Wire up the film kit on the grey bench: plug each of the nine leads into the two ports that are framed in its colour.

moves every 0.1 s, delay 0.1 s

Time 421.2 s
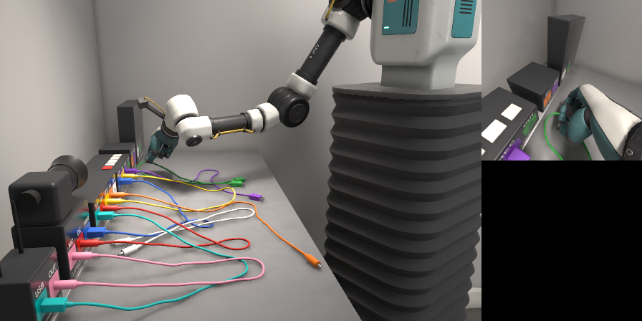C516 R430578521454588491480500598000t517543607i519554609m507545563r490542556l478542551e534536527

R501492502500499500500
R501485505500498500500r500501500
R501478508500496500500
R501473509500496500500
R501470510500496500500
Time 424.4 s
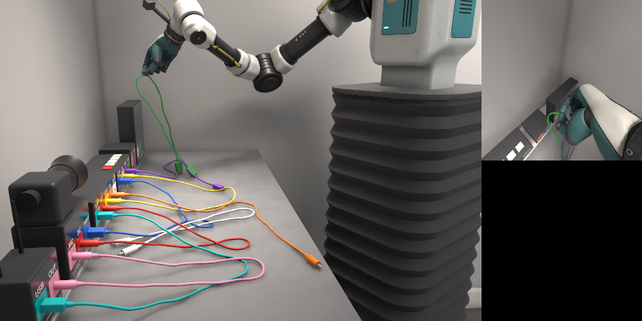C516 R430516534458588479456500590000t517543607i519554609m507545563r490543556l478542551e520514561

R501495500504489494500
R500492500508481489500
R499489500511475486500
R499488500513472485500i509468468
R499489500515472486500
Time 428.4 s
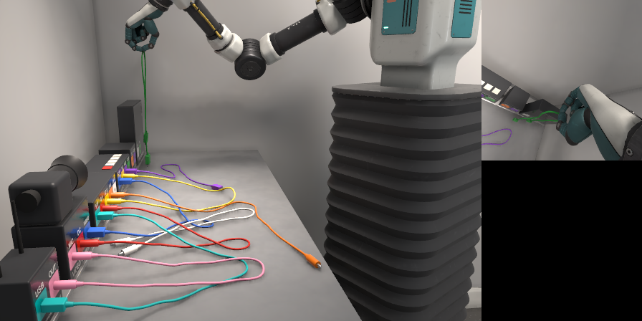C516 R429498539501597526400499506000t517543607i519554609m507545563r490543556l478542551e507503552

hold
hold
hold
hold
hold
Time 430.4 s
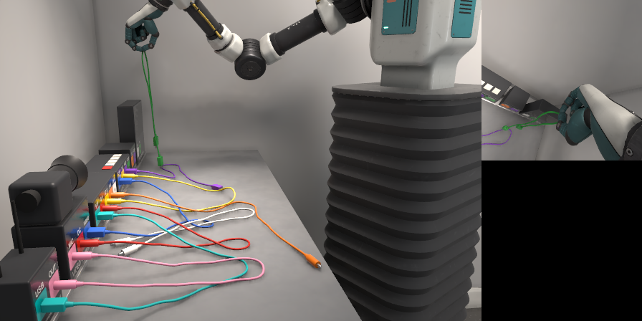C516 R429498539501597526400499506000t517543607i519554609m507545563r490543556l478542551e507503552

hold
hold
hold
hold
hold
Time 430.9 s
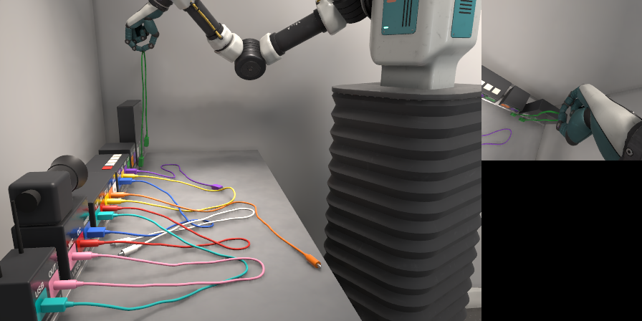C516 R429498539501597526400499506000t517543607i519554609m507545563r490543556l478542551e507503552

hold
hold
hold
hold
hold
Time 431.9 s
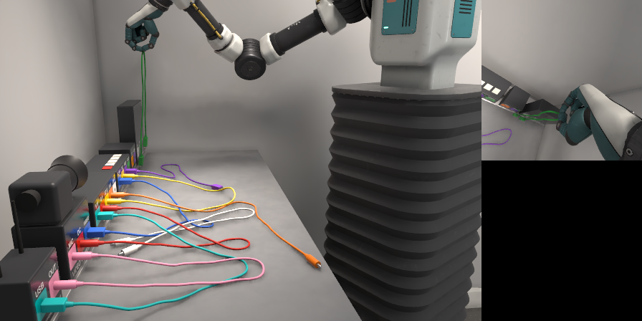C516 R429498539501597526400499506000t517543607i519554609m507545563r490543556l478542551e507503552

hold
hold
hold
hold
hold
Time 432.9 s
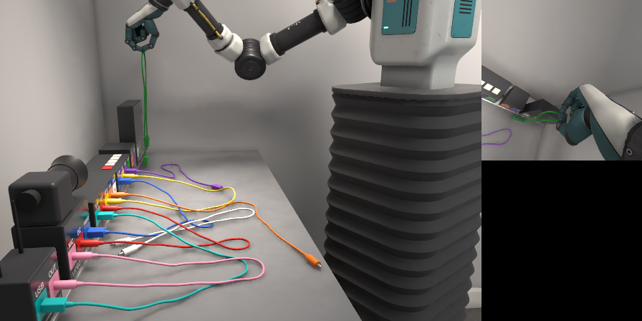C516 R429498539501597526400499506000t517543607i519554609m507545563r490543556l478542551e507503552

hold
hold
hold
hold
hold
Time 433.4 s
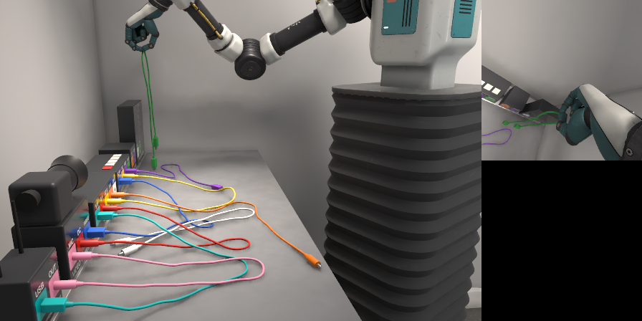C516 R429498539501597526400499506000t517543607i519554609m507545563r490543556l478542551e507503552

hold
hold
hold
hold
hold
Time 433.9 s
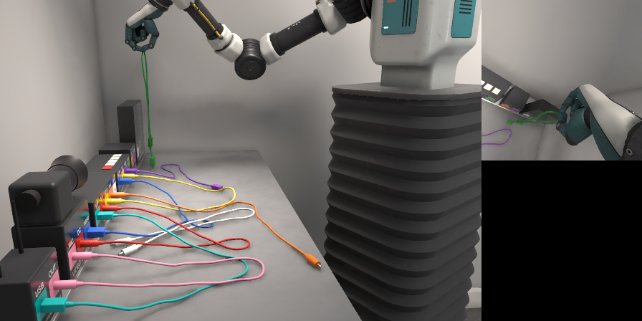C516 R429498539501597526400499506000t517543607i519554609m507545563r490543556l478542551e507503552

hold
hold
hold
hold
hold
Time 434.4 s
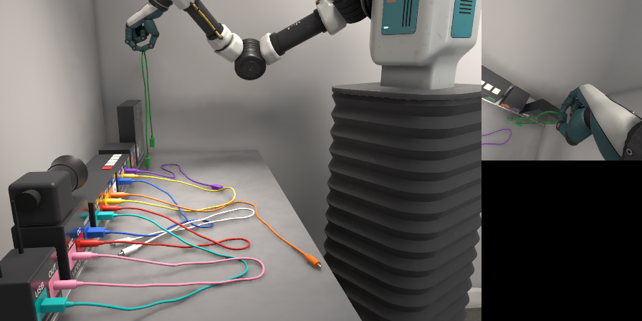C516 R429498539501597526400499506000t517543607i519554609m507545563r490543556l478542551e507503552

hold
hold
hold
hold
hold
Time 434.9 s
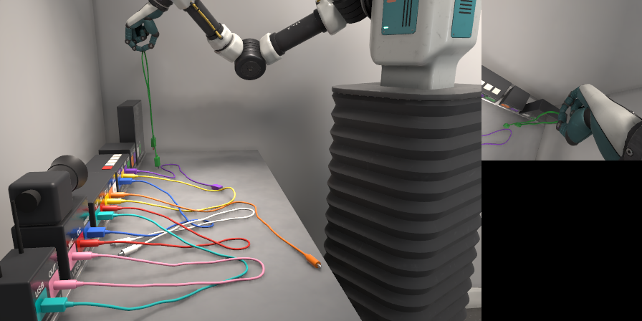C516 R429498539501597526400499506000t517543607i519554609m507545563r490543556l478542551e507503552

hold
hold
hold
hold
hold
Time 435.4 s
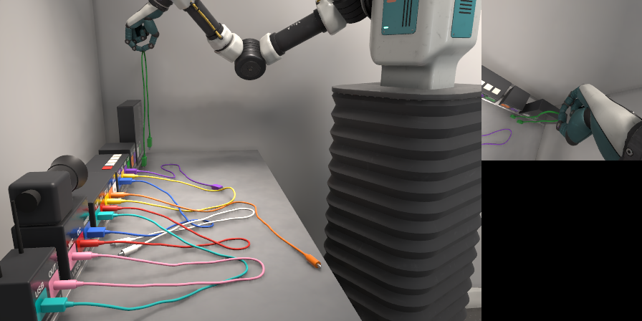C516 R429498539501597526400499506000t517543607i519554609m507545563r490543556l478542551e507503552

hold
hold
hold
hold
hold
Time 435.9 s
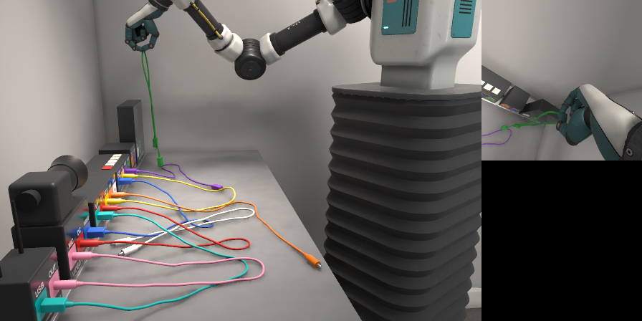C516 R429498539501597526400499506000t517543607i519554609m507545563r490543556l478542551e507503552

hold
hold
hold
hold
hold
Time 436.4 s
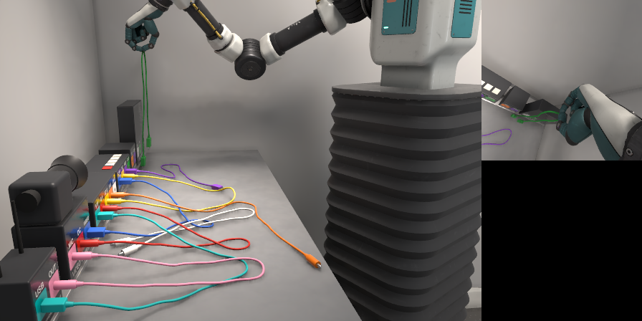C516 R429498539501597526400499506000t517543607i519554609m507545563r490543556l478542551e507503552

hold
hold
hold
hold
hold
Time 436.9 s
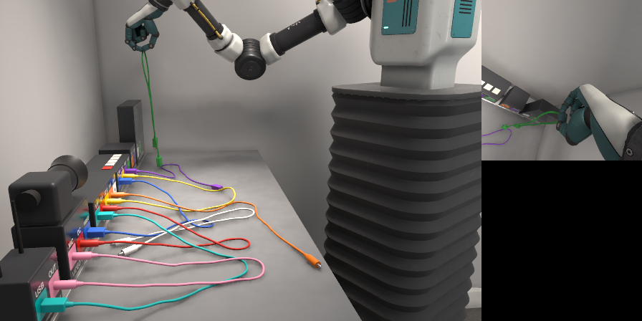C516 R429498539501597526400499506000t517543607i519554609m507545563r490543556l478542551e507503552

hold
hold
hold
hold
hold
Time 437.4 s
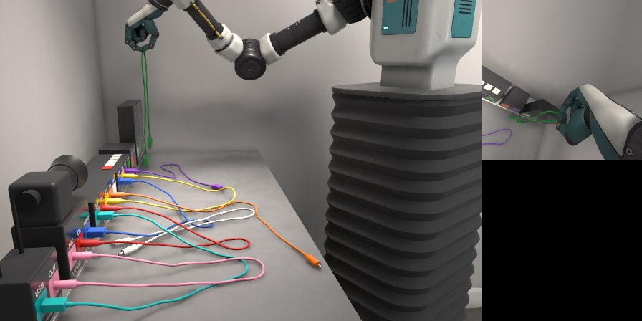C516 R429498539501597526400499506000t517543607i519554609m507545563r490543556l478542551e507503552

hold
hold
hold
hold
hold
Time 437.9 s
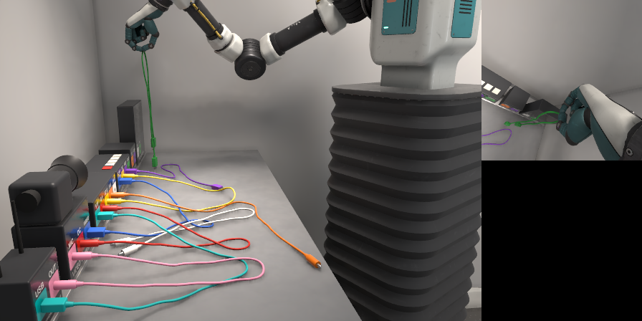C516 R429498539501597526400499506000t517543607i519554609m507545563r490543556l478542551e507503552

R501498503500502500500
R501497509500504500500
R500495516500506500500
R500495522500509500500
R500497524500511500500
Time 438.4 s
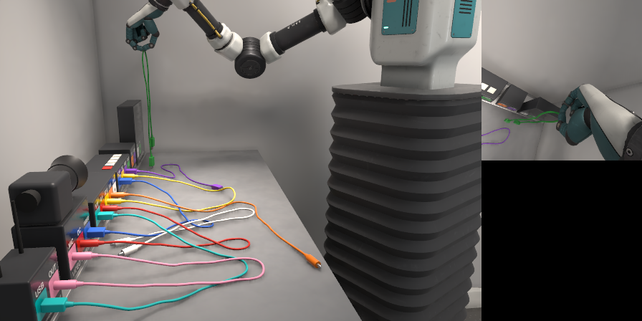C516 R428498544503597526401500513000t517543607i519554609m507545563r490543556l478542551e507501555

R501500523500511500500
R502504521500512500500
R503508518500512500500
R504511515500510500500
R505513511500508500500
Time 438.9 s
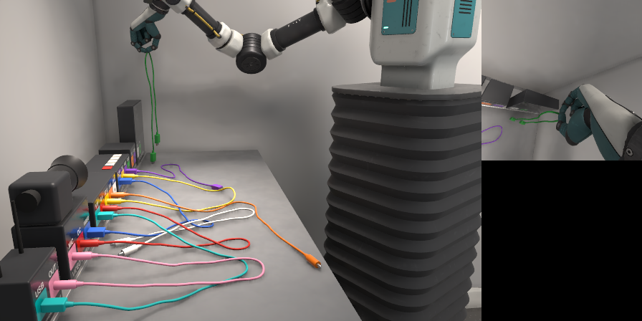C516 R429501556509597524406500534000t517543607i519554609m507545563r490543556l478542551e510499562

R505514508501505500500
R505514504
R504510502
R503506501
hold
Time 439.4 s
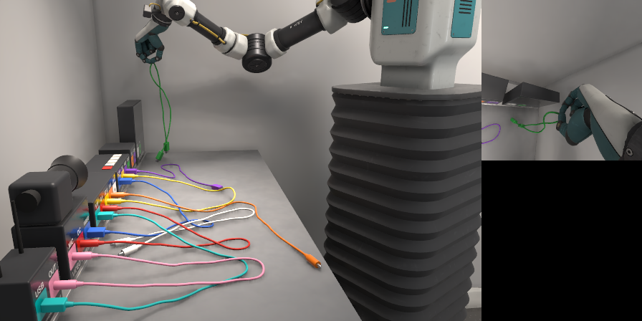C516 R431508559510596524408500540000t517543607i519554609m507545563r490543556l478542551e514498568

hold
R501498499
hold
hold
hold
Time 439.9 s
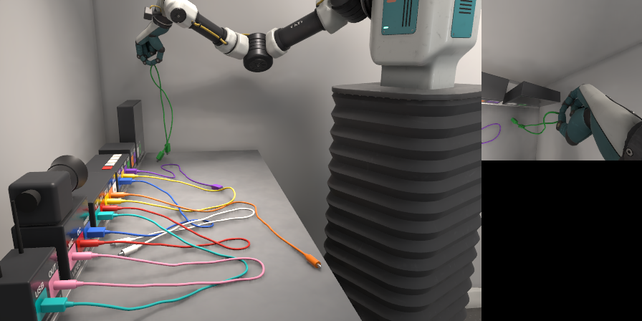C516 R431509559510596524408500540000t517543607i519554609m507545563r490543556l478542551e514498569

hold
hold
B498501500
B490504500
B477509500
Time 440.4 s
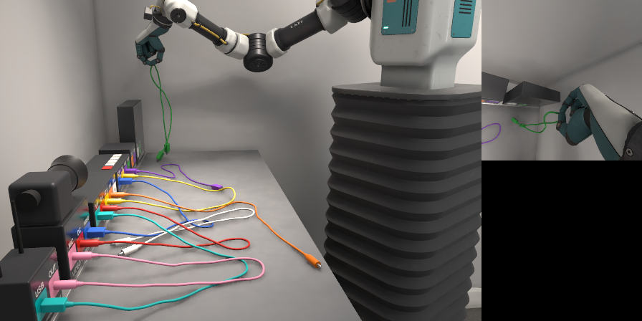C516 R431509559511596524408500540000t517543607i519554609m507545563r490543556l478542551e515498569

B463515500
B453519500
R508495502499500501500 B449520500
B450519500
B456517500
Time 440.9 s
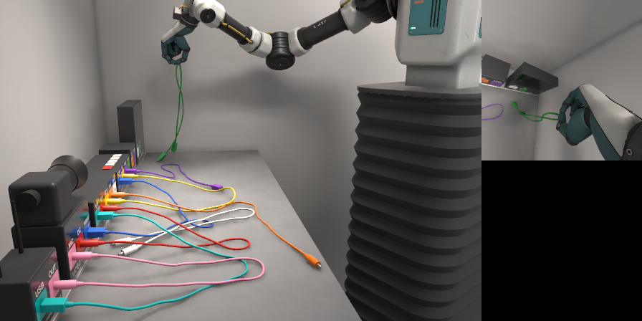C516 R456508566510597524408500540000t517543607i519554609m507545563r490543556l478542551e541497577

B467513500
B481508500
hold
hold
hold
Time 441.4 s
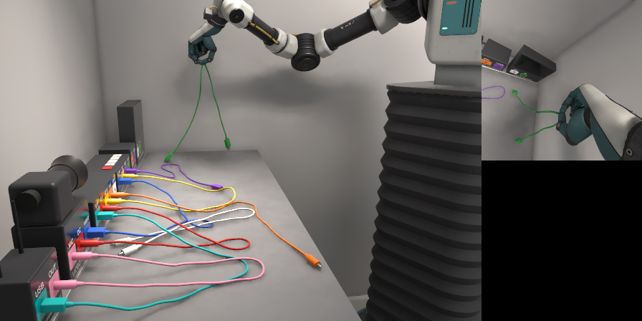C516 R469509569510597523408500540000t517543607i519554609m507545563r490543556l478542551e551499578

hold
hold
hold
hold
hold
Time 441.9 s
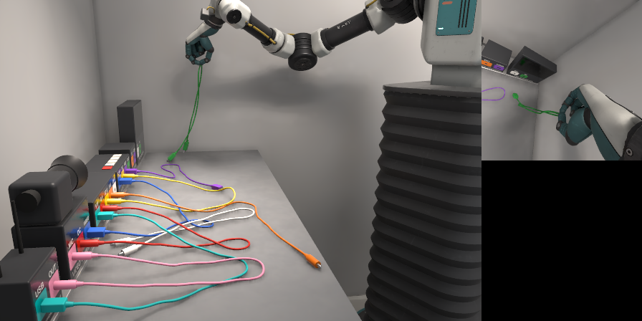C516 R468509569510597523408500540000t517543607i519554609m507545563r490543556l478542551e551498579

R500499499
hold
hold
hold
hold
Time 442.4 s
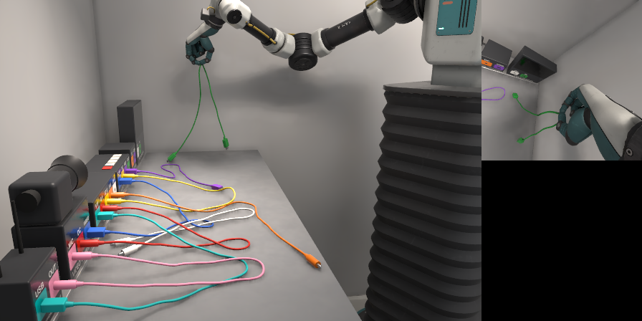C516 R468509569510597523408500540000t517543607i519554609m507545563r490543556l478542551e551498579

hold
R501499495500499500500
R501500490500497500500
R502502484500495500500
R503503479500493500500
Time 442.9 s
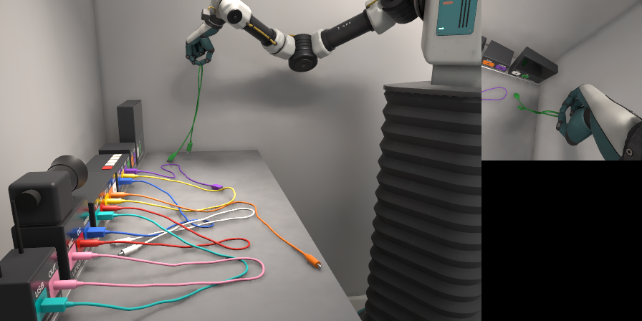C516 R468509566510597523407500537000t517543607i519554609m507545563r490543556l478542551e551500577

R504504475500493500500
R504505474501493500500
R505508477501494500500
R506511480500495500500
R508514484
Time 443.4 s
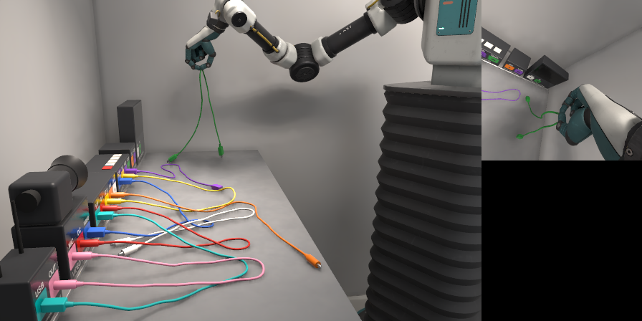C516 R469513554507596525403500525000t517543607i519554609m507545563r490543556l478542551e551508569

R511517486
R513519490
R515522493
R518524497
R520526499500501500500
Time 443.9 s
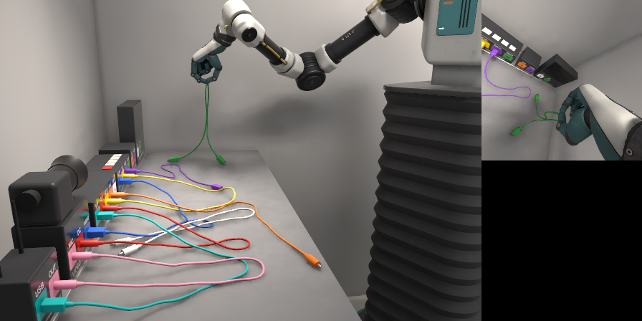C516 R475525548506597525403500524000t517543607i519554609m507545563r490543556l478542551e557514571

R523528501500503500500
R525529502500504500500
R525531503500506500500
R526532503500507500500
R526532503500507500500
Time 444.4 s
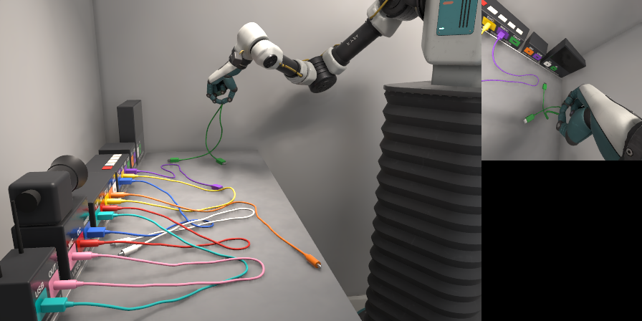C516 R488541550508597525405500531000t517543607i519554609m507545563r490543556l478542551e569518580

R526532503500506500500
R525533503500505500500
R524532503500504500500
R523531503
R521530503
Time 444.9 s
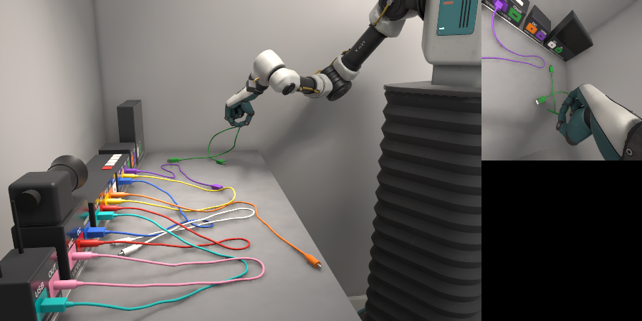C516 R502561552510597524408499540000t517543607i519554609m507545563r490543556l478542551e582525582

R521531503
R521531503
R520530503
R519529503
R516525502
